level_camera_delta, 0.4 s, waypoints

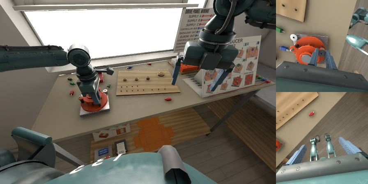R 181 206 260, 0 100 0, 97 0 -26, 110. L -190 344 319, 0 100 0, 14 0 -99, 23. Base. Camera 425, 0 68 73, 100 0 0

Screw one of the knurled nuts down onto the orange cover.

L500500500500593500495 B500500500
